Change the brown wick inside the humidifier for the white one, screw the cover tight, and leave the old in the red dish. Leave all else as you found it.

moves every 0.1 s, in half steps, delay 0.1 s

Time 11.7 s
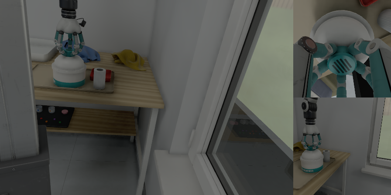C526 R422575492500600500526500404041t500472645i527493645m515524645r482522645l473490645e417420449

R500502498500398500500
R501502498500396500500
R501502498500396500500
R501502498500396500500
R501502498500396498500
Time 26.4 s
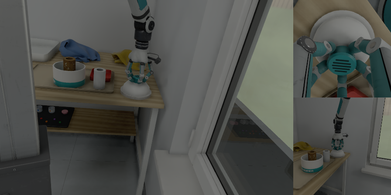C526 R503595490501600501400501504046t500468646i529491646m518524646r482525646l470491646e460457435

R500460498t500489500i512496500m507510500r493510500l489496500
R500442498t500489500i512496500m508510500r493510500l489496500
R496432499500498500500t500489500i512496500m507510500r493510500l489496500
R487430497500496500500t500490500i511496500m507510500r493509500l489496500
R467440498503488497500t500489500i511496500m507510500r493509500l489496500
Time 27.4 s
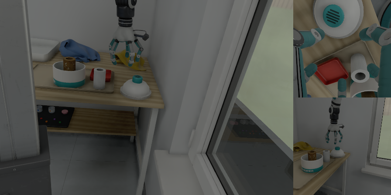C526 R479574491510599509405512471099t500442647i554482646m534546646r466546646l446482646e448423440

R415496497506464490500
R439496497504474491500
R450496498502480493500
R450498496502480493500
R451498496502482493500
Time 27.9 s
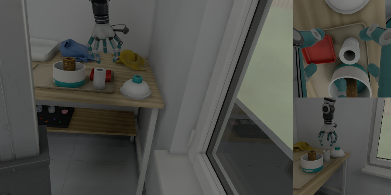C526 R461573491515598515417521448099t500442647i554482646m534546646r466546646l445482646e437418443

R456496497502484493500
R460496498502484493500
R462498497500484494500
R460498498500484494500
R456498497502482493500
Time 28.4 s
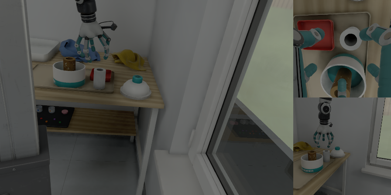C526 R450573491518596519428526436099t500442647i554482646m534546646r466546646l445482646e429417445

R443496496503476489500
R429496497503472487500
R421496499502470485500
R419496498500468485500
R423494498500470485500
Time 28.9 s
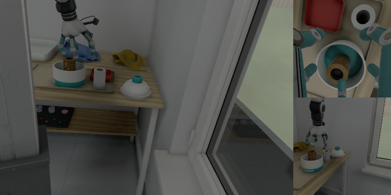C526 R431572492524594526451535420099t500442647i554482646m534546646r466546646l445482646e414415447

R442496498501478487500
R463498499500486492500
R485498498
R498498499500498500500
hold
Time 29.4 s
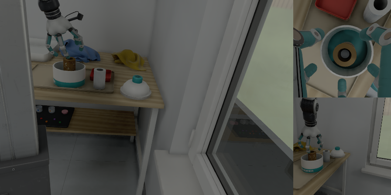C526 R421572492527592529463538415099t500442647i554482646m534546646r466546646l445482646e405415447

hold
hold
hold
R503500497
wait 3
R500514500t500504500i497501500m498497500r502497500l503501500
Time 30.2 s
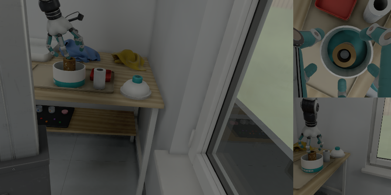C526 R422572492527592529463538415099t500442647i554482646m534546646r466546646l445482646e406416447

R500532500t500507500i493502500m496494500r504494500l507502500
R500548498t500510500i490503500m494492500r506492500l510503500
R500556498502500500500t500511500i489504500m493491500r507491500l511504500
R500550498t500511500i489504500m493491500r507491500l511504500
R500534498t500511500i489504500m493491500r507491500l511504500
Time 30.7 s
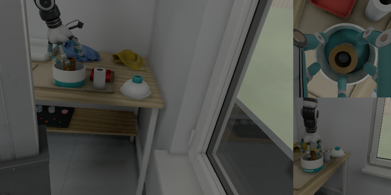C526 R422582492527592529463538415081t500452647i546485646m529539646r471539646l454485646e405425450

R501516498t500511500i490503500m493491500r506491500l511504500
Rt500511500i490503500m493491500r506491500l511504500
Rt500505500i491503500m495492500r506492500l505501500
Rt500500499i496501500m501500500r499501500l505501500
Rt500504498i498501499m498497499r502498499l503501499
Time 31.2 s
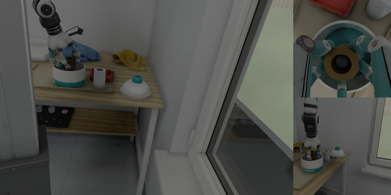C526 R422587492527592530463538415054t500465647i532490647m520528647r479528647l469490647e405430451

Rt500508497i494502497m495494497r505494497l507503497
Rt500511496i490503495m492489495r509489495l511504495
R500490498i489503496m492489495
R500480498t500510497m492489495
R500462498
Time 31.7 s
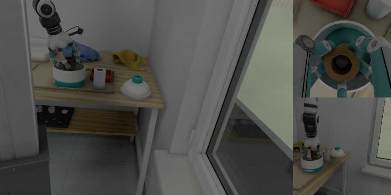C526 R422586492527592530463538415052t500467646i531490646m520528646r479528646l470491646e405429451

R501446498
R501434498t500509497
R501428498
R502426500
R504430501
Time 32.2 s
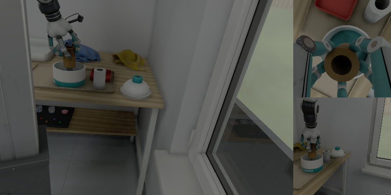C526 R422571492527592530463538415052t500467647i531490646m520528646r479528646l470491646e406415447

R513446511500502498500
R527464524500506500500
R546490542500508500500
R560512557498508500500i490503496m491490495l510502496
R570526565498510500500
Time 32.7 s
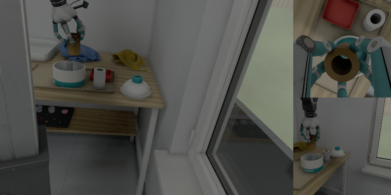C526 R428560497528592529460538417052t500467647i531490646m520528646r479528646l470491646e409407444

R573530568500512500500
R573534568502512500500
R570536567502510500500
R560540557500508500500
R546546544500508500500
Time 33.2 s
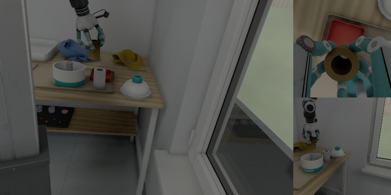C526 R449570518531592525451537421052t500467647i531490646m520528646r479528646l470491646e422428450

R530550528
R514548513502502500500
R503536503
R500522500
R500508498
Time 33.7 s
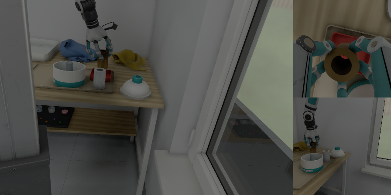C526 R455582523531592523448537423052t500467647i531490646m520528646r479528646l470491646e424440451

hold
hold
hold
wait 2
R497496497
Rm491490495r509490495l510504496
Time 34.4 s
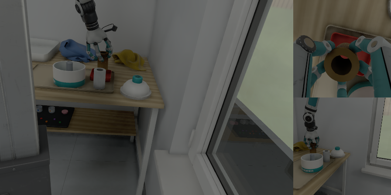C526 R455583523531592524449538423052t500467647i531490646m520528646r479528646l470491646e424441451

hold
hold
R500506498
R500514498498500500500
R500526498499500502500
R500532498499500502500
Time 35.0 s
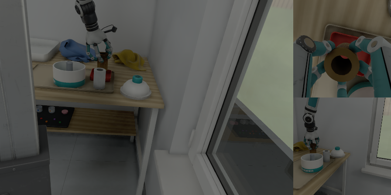C526 R454585523531592523448537423052t500467646i531490646m520528646r479528646l470491646e424443451

R501534496497500503500
R500526498
R500516498
R500506498
R500500498
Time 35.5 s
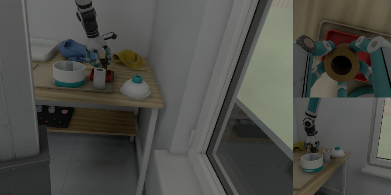C526 R454593523529593522448534422052t500467646i531490646m520528646r479528646l470491646e424452451

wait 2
Rt500504499i495502499m495495498r505495498l505502499
R500500498t500499500i499500500m500499500r500499500l501500500
Ri501500500m500501500r500501500l499500500
Rm500501500r500501500
Rt500500499i501500500m500501500r500501500l499500500
Rt500499500m500501500r499501500l499500500
R500490498t500495500i505498500m503504500r497504500l495498500
R499478496t500490500i508497500m505507500r494508500l491497500
